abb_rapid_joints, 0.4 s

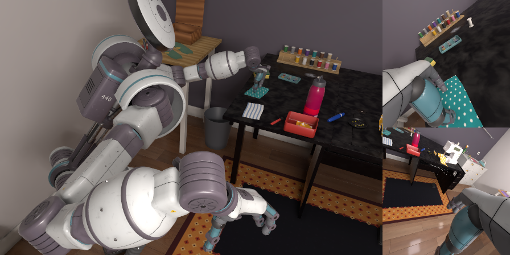R joints -38 35 116 111 111 -95 -29, 112 -732 1034, 0 0 -100, 100 0 0, 119, tips 21 -14 152, 30 130 154, 6 130 155. L joints 90 30 -39 87 20 -96 58, 923 261 778, 0 0 -100, -85 -53 0, 33, tips 21 -22 153, 22 -95 155, 8 -55 92. Torso joints 268. Base. Camera -211 -1102 1643, 38 73 -56, 90 -43 5
T_ROB_R: MoveAbsJ [-37.9,34.8,116.0,111.1,111.3,-95.5,-29.0], vmax, fine, tool0;
T_ROB_R: g_MoveTo 119.0;
T_ROB_R: Set_thumb [21.2,-13.6,151.9];
T_ROB_R: Set_index [30.0,129.6,153.6];
T_ROB_R: Set_middle [5.7,130.3,154.5];
T_ROB_L: MoveAbsJ [89.8,29.9,-39.1,87.3,20.0,-96.2,57.9], vmax, fine, tool0;
T_ROB_L: g_MoveTo 32.5;
T_ROB_L: Set_thumb [21.3,-21.6,153.2];
T_ROB_L: Set_index [21.7,-94.6,155.0];
T_ROB_L: Set_middle [8.3,-54.5,92.4];
Set_torso [267.6];
Set_base [0.0,0.0,0.0];

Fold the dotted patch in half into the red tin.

T_ROB_R: MoveAbsJ [-37.9,34.8,116.0,111.2,111.3,-95.4,-29.0], vmax, fine, tool0;
T_ROB_R: Set_thumb [21.2,-13.5,151.9];
T_ROB_R: Set_index [30.0,129.5,153.6];
T_ROB_L: MoveAbsJ [88.9,29.9,-39.3,87.3,19.3,-95.2,58.3], vmax, fine, tool0;
T_ROB_L: g_MoveTo 32.1;
T_ROB_L: Set_thumb [21.3,-21.7,153.1];
T_ROB_L: Set_index [21.6,-93.8,154.0];
T_ROB_L: Set_middle [8.0,-54.3,92.2];
Set_base [0.1,0.0,0.0];
